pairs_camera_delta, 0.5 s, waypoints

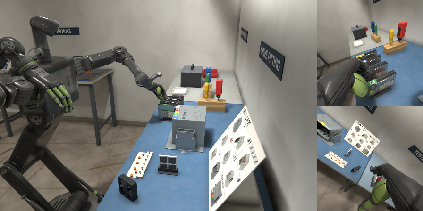R -356 2 827, 2 93 37, 98 6 -21, 96, tips 15 -12 123, 21 106 124, 4 106 125, -13 107 122, -28 104 102. L 35 -42 1548, 47 85 24, -28 40 -87, 31, tips 15 -24 124, 21 -70 125, 4 -71 125, -13 -72 122, -28 -74 110. Base. Camera 676, -3 -93 -37

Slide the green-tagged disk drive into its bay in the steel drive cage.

R: position x=+1 y=+0 z=+0 rotation rx=+0.1 ry=+0.0 rz=+0.0 | L: position x=+2 y=+7 z=+9 rotation rx=+0.0 ry=+0.0 rz=+0.1 grip=+3 thumb thumb_x=-1 thumb_y=+3 thumb_z=+0 index index_x=+0 index_y=-1 index_z=+0 middle middle_x=+0 middle_y=-1 middle_z=+0 ring ring_x=+0 ring_y=+0 ring_z=+0 little little_x=+0 little_y=+0 little_z=+0 | base forward=+0 left=+0 turn_left=+0.0
